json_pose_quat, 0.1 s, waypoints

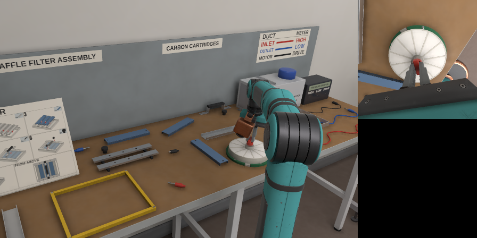R 381 -474 81, 0 0 -100, -97 -24 0, 11. Base. Camera -129 664 743, 56 -70 -44, -77 -64 4
{"arm": {"position": [0.381, -0.474, 0.081], "rotation": [0.001, -0.789, 0.615, -0.002], "gripper": 0.011}, "base": [0.000, 0.000, 0.000]}

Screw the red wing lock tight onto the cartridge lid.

{"arm": {"position": [0.381, -0.474, 0.080], "rotation": [0.000, -0.609, 0.793, -0.001], "gripper": 0.000}}
